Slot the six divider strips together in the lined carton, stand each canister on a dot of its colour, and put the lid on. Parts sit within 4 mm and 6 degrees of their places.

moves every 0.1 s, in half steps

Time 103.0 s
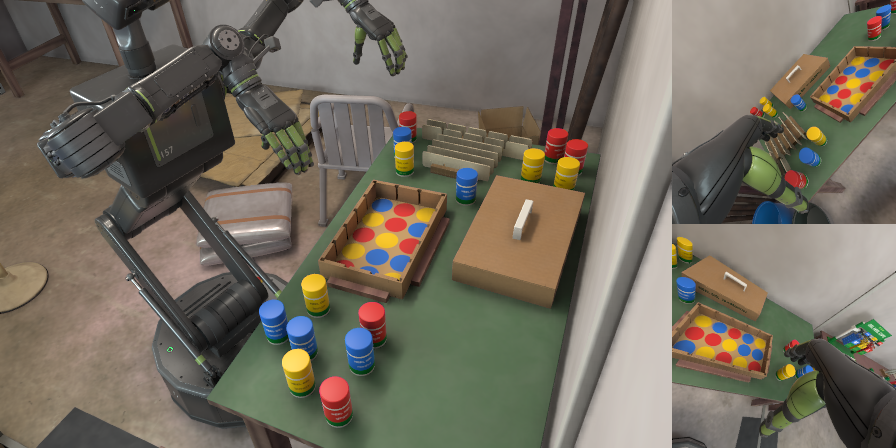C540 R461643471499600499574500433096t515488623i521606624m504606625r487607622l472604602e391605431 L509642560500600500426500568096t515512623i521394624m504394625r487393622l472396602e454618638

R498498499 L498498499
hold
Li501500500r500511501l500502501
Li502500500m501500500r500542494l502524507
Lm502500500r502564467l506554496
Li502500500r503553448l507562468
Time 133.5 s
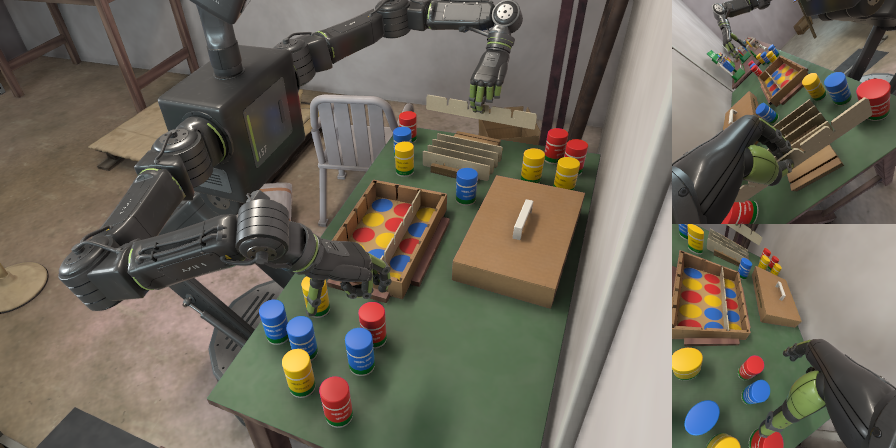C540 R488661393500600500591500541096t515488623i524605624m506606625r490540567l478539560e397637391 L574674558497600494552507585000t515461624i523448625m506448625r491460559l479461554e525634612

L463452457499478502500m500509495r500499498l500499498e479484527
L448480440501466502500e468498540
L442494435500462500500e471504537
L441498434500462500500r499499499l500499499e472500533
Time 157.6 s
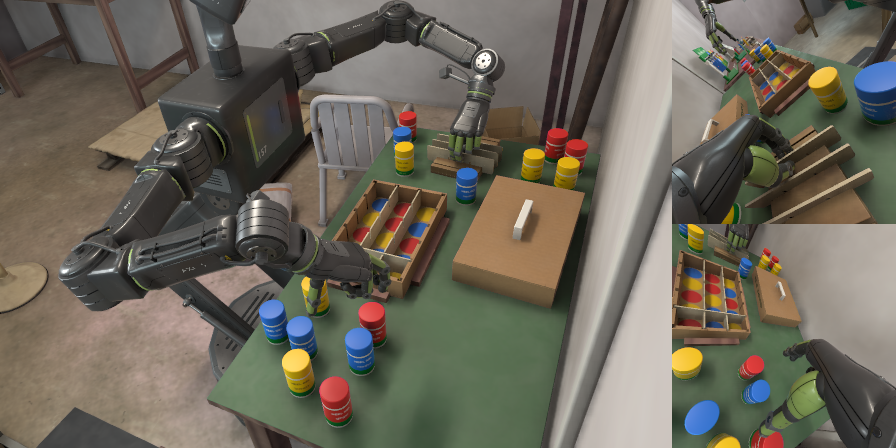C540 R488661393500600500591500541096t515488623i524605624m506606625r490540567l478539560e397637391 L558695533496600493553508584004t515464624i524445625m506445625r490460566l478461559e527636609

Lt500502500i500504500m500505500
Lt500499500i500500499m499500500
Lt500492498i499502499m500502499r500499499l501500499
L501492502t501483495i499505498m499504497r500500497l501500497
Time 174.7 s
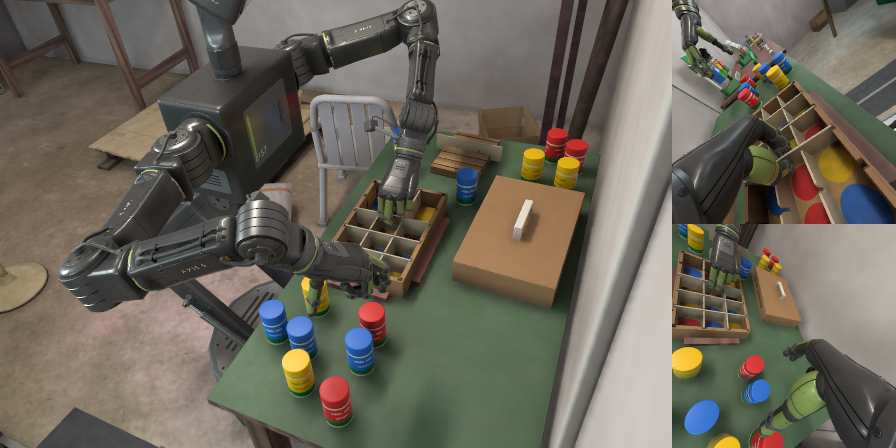C540 R488661393500600500591500541096t515488623i524605624m506606625r490540567l478539560e397637391 L510694478494600492545510589000t515460623i523447625m507447624r490457556l478458551e537625572

L499510502
L499504502
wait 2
Lt501488496i499506498m499506497
Lt500496499i500502499m500502499
Lt500501500i500499500m500499500
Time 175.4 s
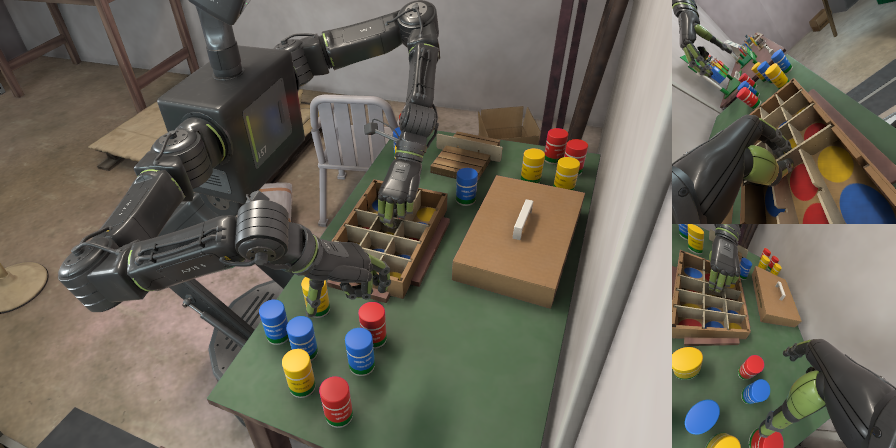C540 R488661393500600500591500541096t515488623i524605624m506606625r490540567l478539560e397637391 L510696477495599491545510589000t515460623i524447625m507447624r490457556l478458551e537625572

Lt500503500i500497500m500497500
Lt500504500i500496500m500496500
hold
Li500497500m500496500r500501501l500501501
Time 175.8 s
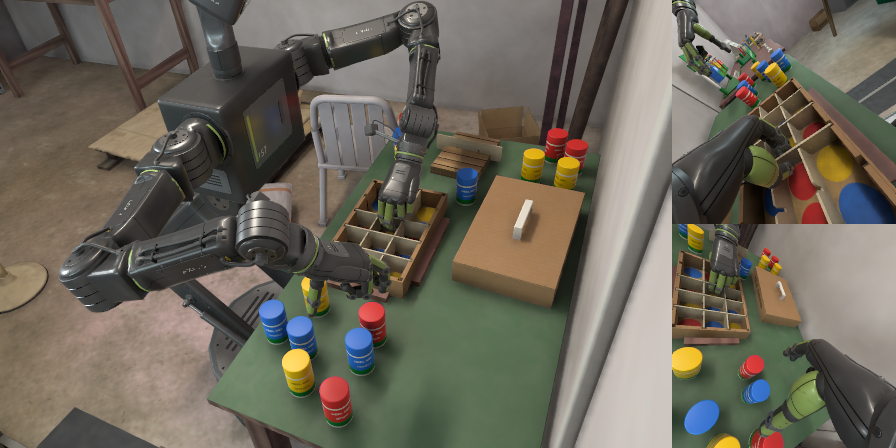C540 R488661393500600500591500541096t515488623i524605624m506606625r490540567l478539560e397637391 L510696477494600492545510589006t515464624i524443625m507443624r490457556l478458551e537626572

Lt500502500i500497500r500502504l500502504
L499496502i500497501m500497501r500501503l500501503
L499486502t500502501r500501507l501501505
L501474502m499499501l501501504e497482505
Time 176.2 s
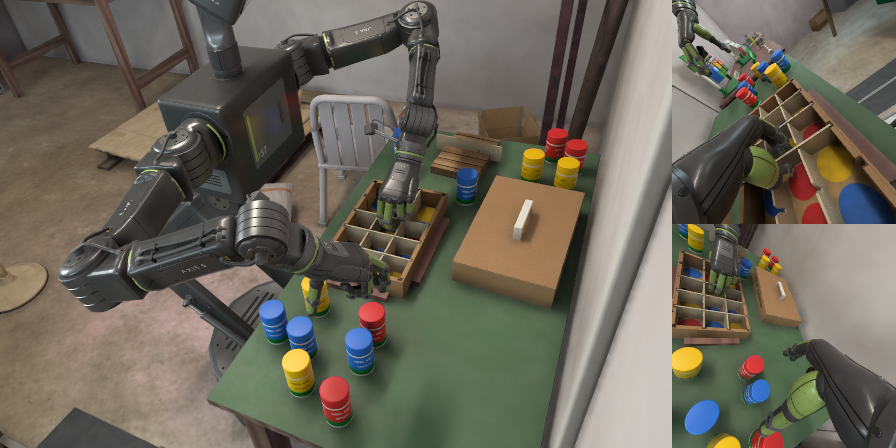C540 R488661393500600500591500541096t515488623i524605624m506606625r490540567l478539560e397637391 L510695478494600492545510589012t515466624i524440625m507440625r490459560l478460555e537625572

L501460504l501501504
L505452509r500500502l500500502
L524462533500502500500r500500502l500500502
L543474556l500500501
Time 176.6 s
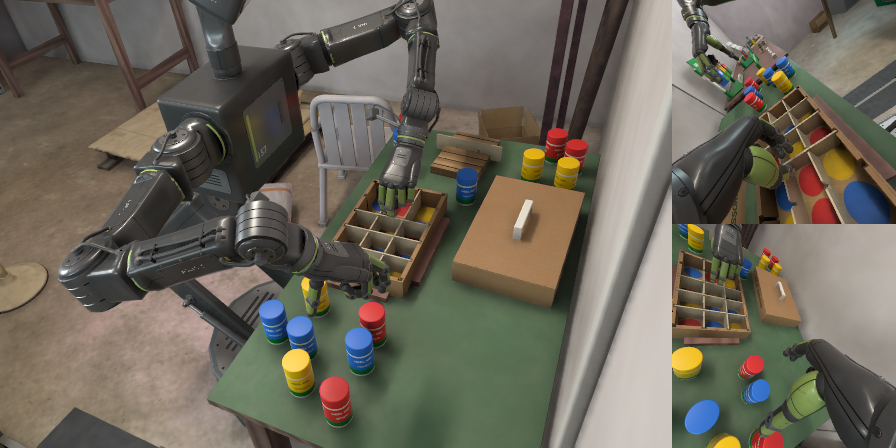C540 R488661393500600500591500541096t515488623i524605624m506606625r490540567l478539560e397637391 L512687480495600492546510588013t515467625i524439626m506439625r490459565l479461559e536622577

L556484573500502500500e490518574
L560488580e484514575
L560492580502504499500e482518570
L560494580e481522564
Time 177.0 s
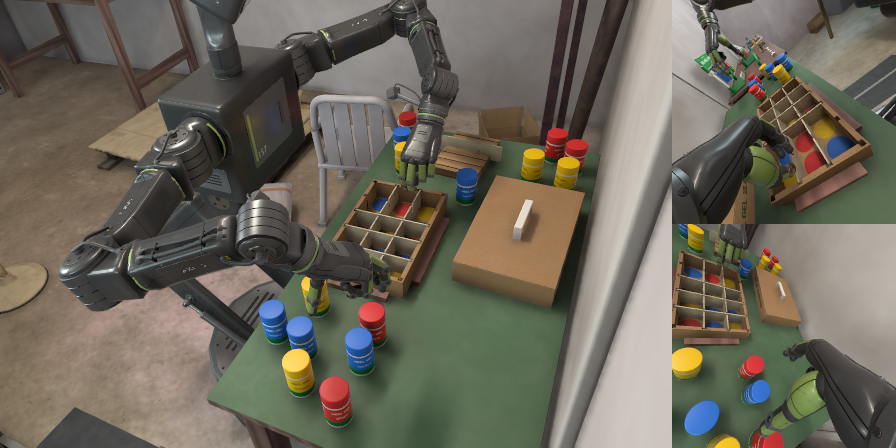C540 R488661393500600500591500541096t515488623i524605624m506606625r490540567l478539560e397637391 L526684497495600492547509588013t515467625i524439626m506439625r490459566l479461559e533627594

L562496580502504499500e479516558
L562496580e479512550
L560496579501502498500e479510543
L560496580501504498500e480510539
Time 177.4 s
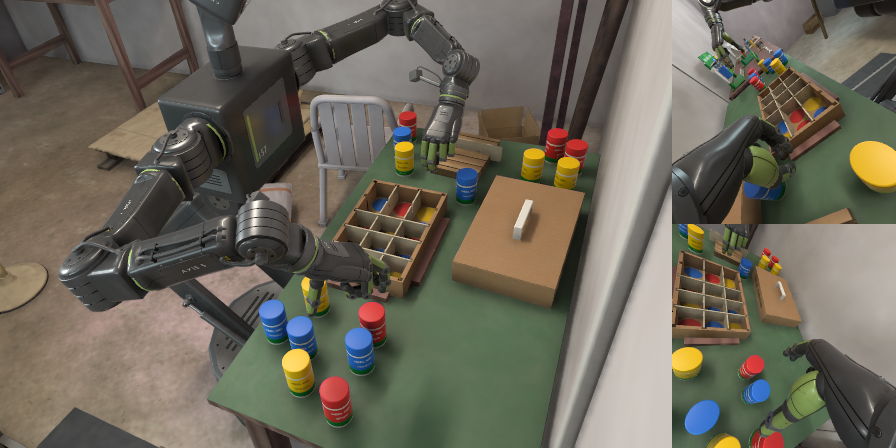C540 R488661393500600500591500541096t515488623i524605624m506606625r490540567l478539560e397637391 L540684514496600493549509587013t515467625i524439626m506439625r490459566l479461559e528630605

L562496580e484508530
L562498580
L562500580502502499500
L560500579502504499500
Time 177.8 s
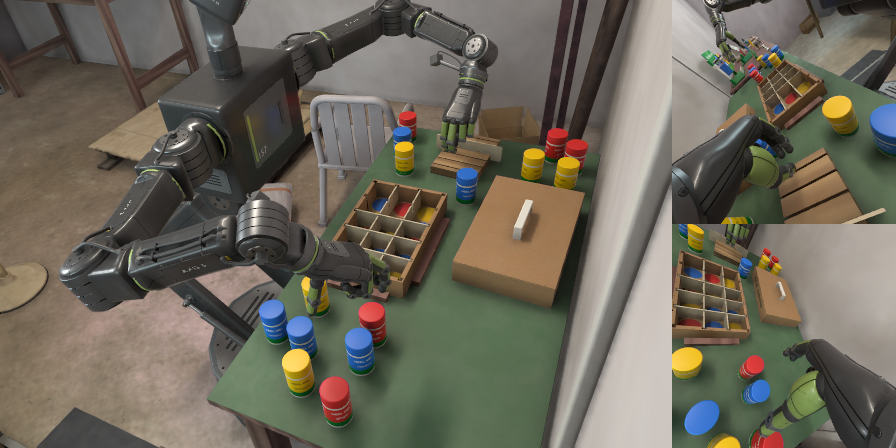C540 R488661393500600500591500541096t515488623i524605624m506606625r490540567l478539560e397637391 L554684531496600493551508586013t515467625i524439626m506439625r490459566l479461559e525632612

L553502570
L544502558501502498500e502500499
L532506545e500496500
L521508531
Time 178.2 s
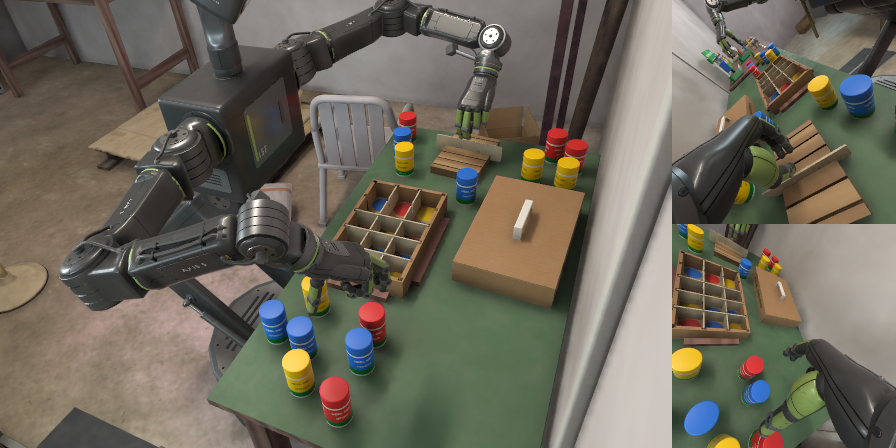C540 R488661393500600500591500541096t515488623i524605624m506606625r490540567l478539560e397637391 L563684543497600493552508585013t515467625i524439626m506439625r490459566l479461559e524633612

L511510516
L504508505
L500504500500502500500
hold
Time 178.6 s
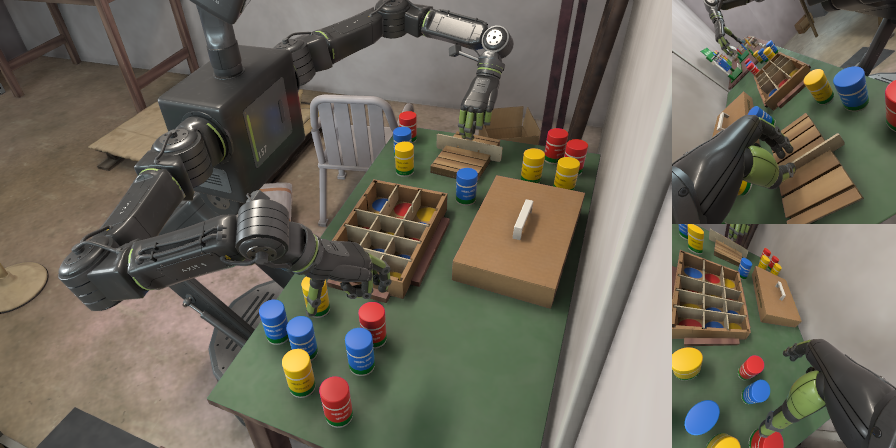C540 R488661393500600500591500541096t515488623i524605624m506606625r490540567l478539560e397637391 L566687546496600493553508585013t515467625i524439626m506439625r490459566l479461559e525634612

hold
L498498501
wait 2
L496510499
L496522499502498499500
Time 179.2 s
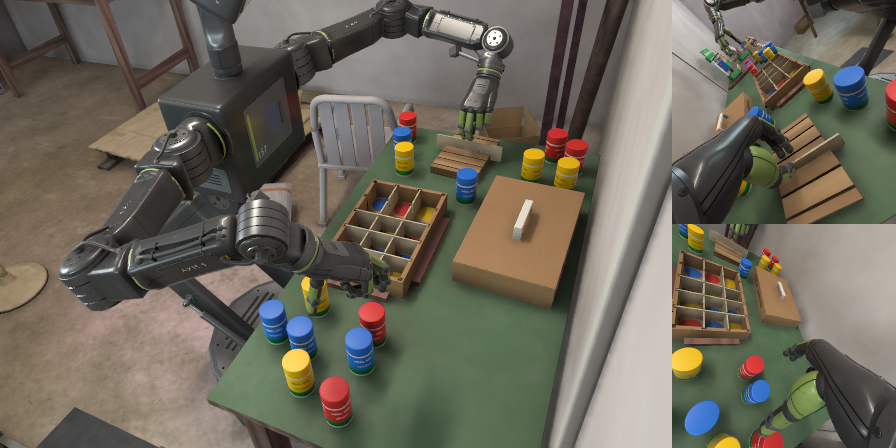C540 R488661393500600500591500541096t515488623i524605624m506606625r490540567l478539560e397637391 L566687546497600493553508584013t515467625i524439626m506439625r490459566l479461559e525634612

L496528501
L498526501500500500500
L498520501
L498514501
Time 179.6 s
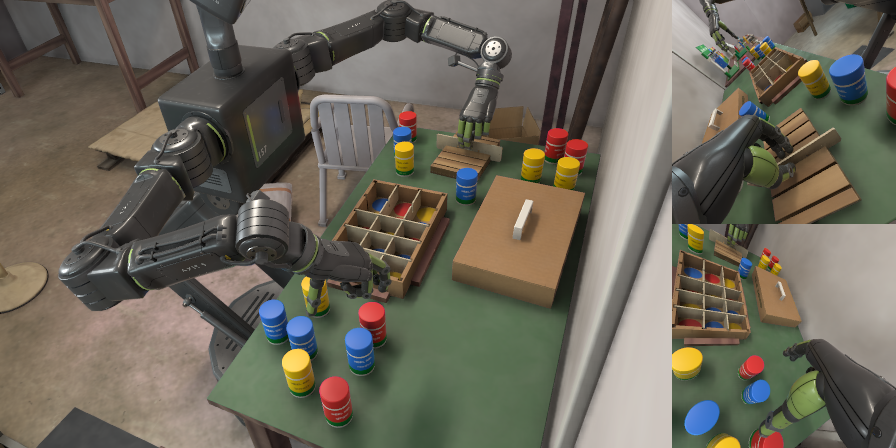C540 R488661393500600500591500541096t515488623i524605624m506606625r490540567l478539560e397637391 L565693546496600494552507585013t515467625i524439626m506439625r490459566l479461559e525636612

L498506501
hold
hold
Lt500494500i500505500m500505500
hold
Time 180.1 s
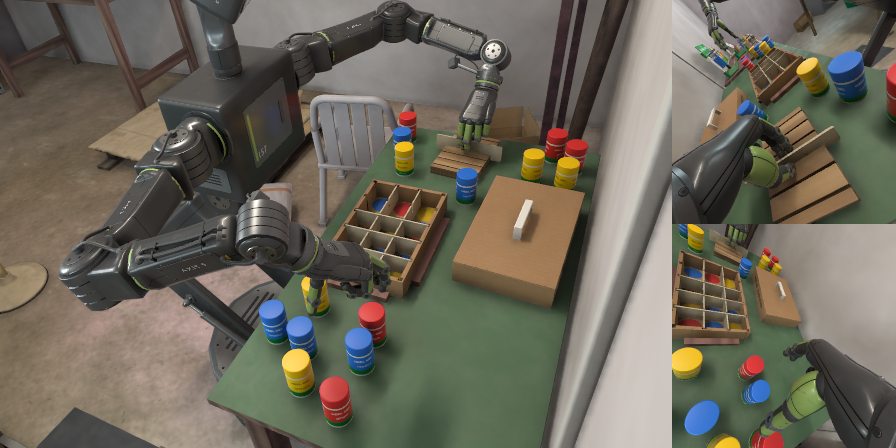C540 R488661393500600500591500541096t515488623i524605624m506606625r490540567l478539560e397637391 L565695546497600494553507585013t515467625i524439626m506439625r490459566l479461559e525637612

Lt500494500i500506500m500505500
Lt500494500i500506500m500505500
L500496500t500499500i500506500m500505500
L498490501t501496498i499502499m500501499
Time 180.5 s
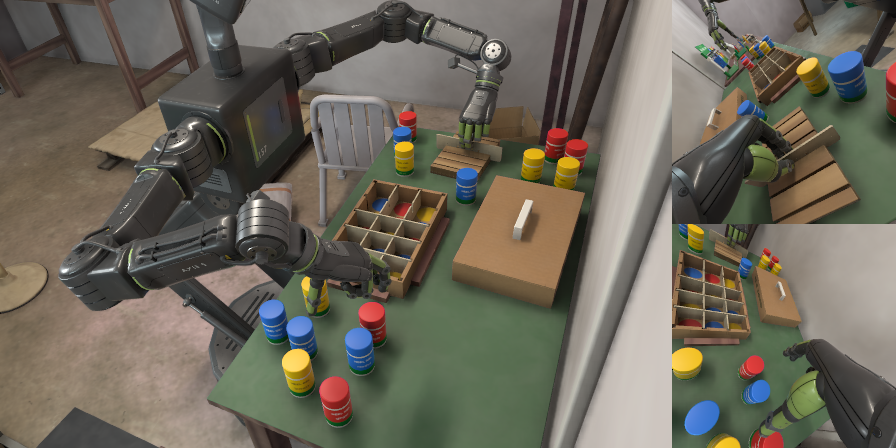C540 R488661393500600500591500541096t515488623i524605624m506606625r490540567l478539560e397637391 L566695546496600494552507585001t515462625i524446626m506446626r490459566l479461559e525637612

L498480501t501488495i498504497m500503497r500500498l500500498
L498472501t502480492i498507496m500506496r500500497l501500497
L498462501t502479492i498508495m500507496
L498452499i498510496m499509496r500500497l501499497
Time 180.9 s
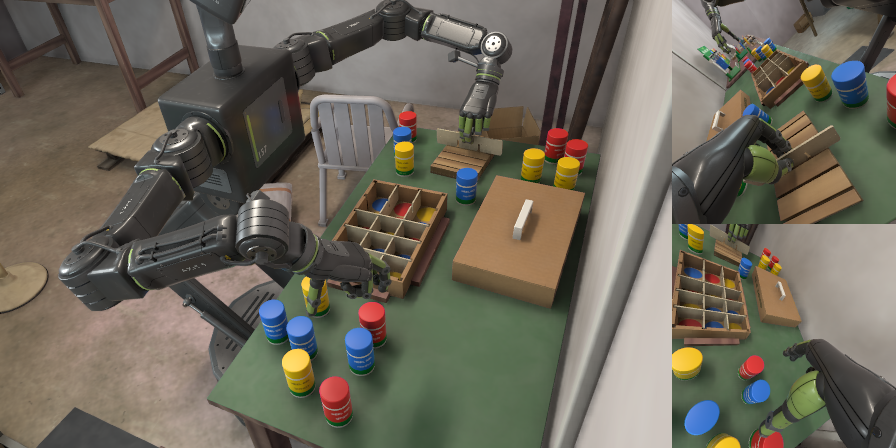C540 R488661393500600500591500541096t515488623i524605624m506606625r490540567l478539560e397637391 L565689546497600494552507585000t515459624i524446625m507446625r490459563l479461557e525635612

L489442491i498510496r500500497e498478501
L476434476500498500500l500500498e496470501
L463436459r500500497l500500498
L448446442500498500500
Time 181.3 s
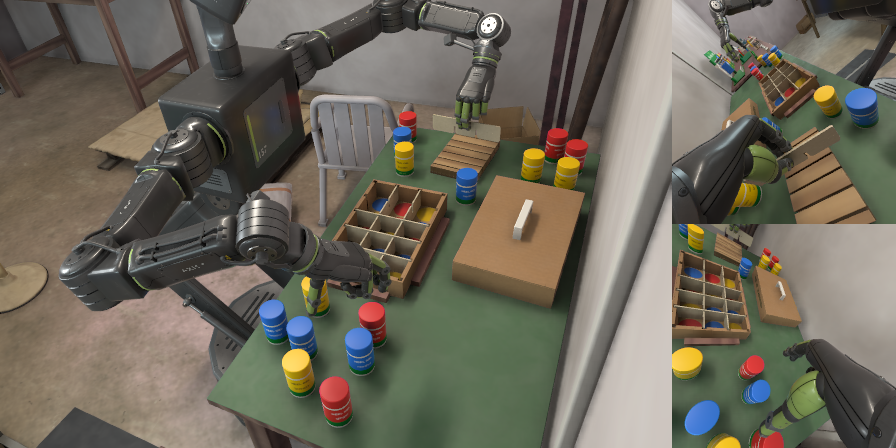C540 R488661393500600500591500541096t515488623i524605624m506606625r490540567l478539560e397637391 L561676541497600494552507585000t515459624i524447626m506446625r491460560l479460554e524630613

L439462432500496500500r499500497l500499498
L435474425498496501500
L435482425498496501500e508482483
L433490426498496501500r500499498l500499498
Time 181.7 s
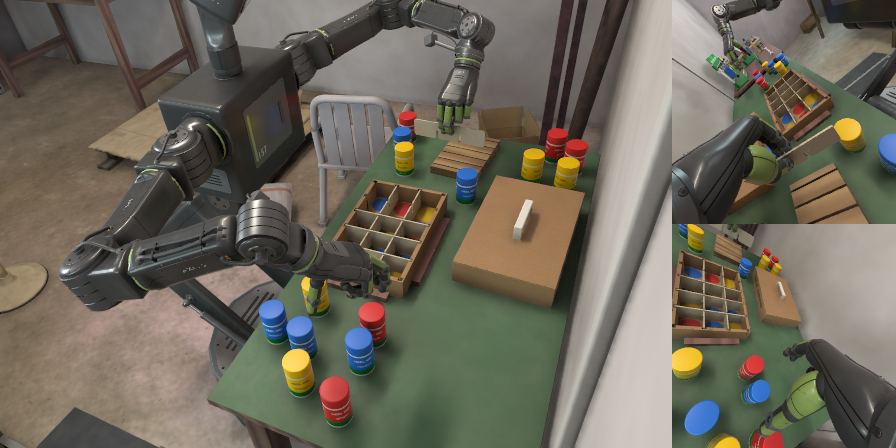C540 R488661393500600500591500541096t515488623i524605624m506606625r490540567l478539560e397637391 L547670525497600494549506587000t515459624i524447626m506446625r490460558l478459552e525627610

L431496426500496500500
L431500426500496500500
L433502426498496501500t502482493r500498499e518480460
L433504426498496501500e518476453
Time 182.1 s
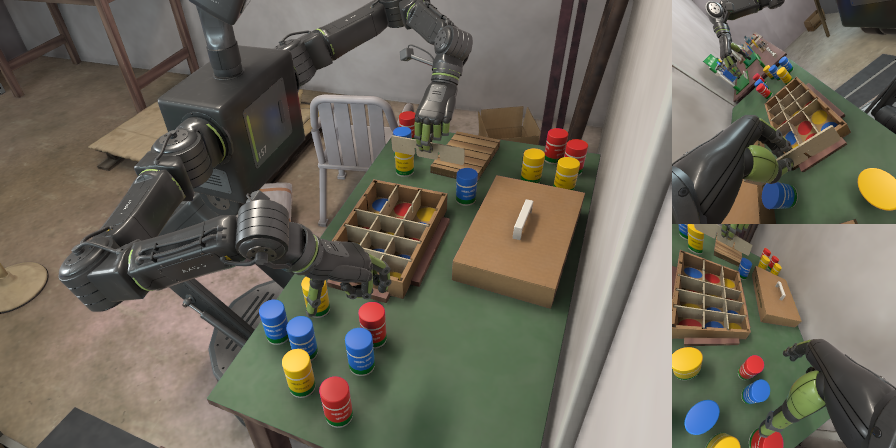C540 R488661393500600500591500541096t515488623i524605624m506606625r490540567l478539560e397637391 L534670510497600495547506588000t515459624i524447626m506446625r490459556l478459551e528623603

L436508429498496501500e518478447
L442512435
L452518449500498500500
L462524463500496500500
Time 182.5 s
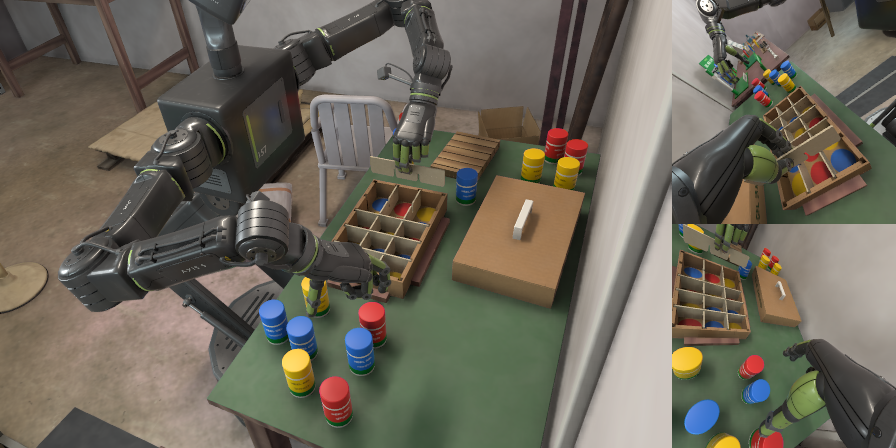C540 R488661393500600500591500541096t515488623i524605624m506606625r490540567l478539560e397637391 L520673494497600495545506589000t515459624i524447625m506446625r490457556l478458551e532619591

L474524476
L487522489
L495518497
L498512501
